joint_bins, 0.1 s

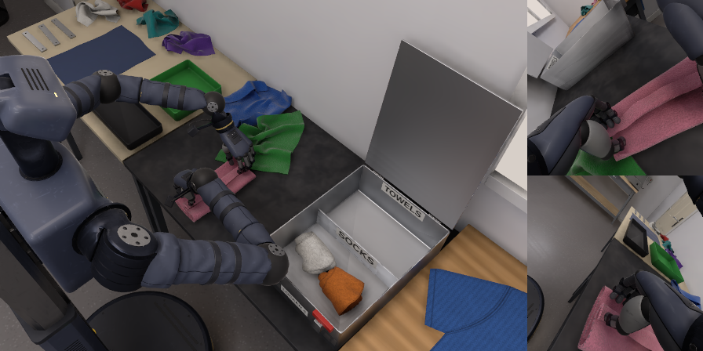R joints 54 26 -89 107 57 -46 -4, 369 66 832, 1 4 -100, 8 100 5, 25, tips 15 27 124, 21 66 125, 4 66 125, -13 66 122, -27 69 109. L joints 64 27 -84 71 98 -53 -54, 560 59 832, 0 4 -100, -5 100 4, 24, tips 15 -27 124, 21 -67 125, 4 -67 125, -12 -67 121, -28 -68 110. Torso joints 736. Base. Camera -37 -738 2062, 41 46 -79, 73 -68 -1

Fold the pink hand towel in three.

131 125 128 128 127 124 133 64 128 128 128 128 128 128 128 128 128 128 128 128 128 128 128 129 131 129 131 129 126 128 64 128 128 128 128 128 128 128 128 128 128 128 128 128 128 128 128 128 128 128
